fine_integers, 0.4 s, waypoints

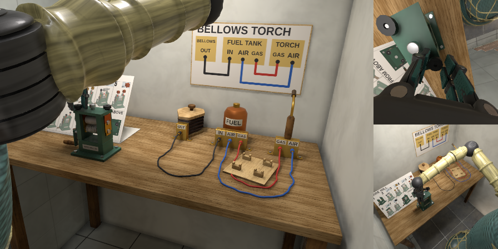R 656 113 200, 0 1 -100, -74 68 1, 34. Base. Camera -169 -507 474, 91 23 -34, 25 -97 3
65648,11300,20022,-12640,28728,124,3384,0,0,0

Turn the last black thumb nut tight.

65724,11309,20077,-3854,31220,105,1887,0,1,-1
